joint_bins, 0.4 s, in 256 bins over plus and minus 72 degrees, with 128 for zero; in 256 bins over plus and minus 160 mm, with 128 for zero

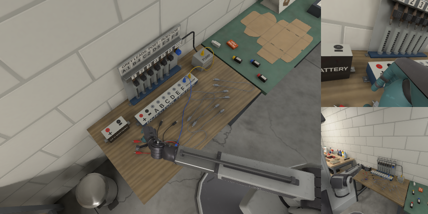R joints -43 75 151 -44 -47 100, 652 438 864, 25 31 -92, 88 -46 8, 11, tips 15 26 122, 15 69 123, 6 36 86, -8 31 78, -18 32 71. Torso joints 696. Base. Camera 305 491 1949, 38 -20 -90, -50 -87 -2

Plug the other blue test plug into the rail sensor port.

127 121 124 122 140 156 32 128 128 128 128 128 128 128 128 128 128 128 128 128 128 128 128 128 128 128
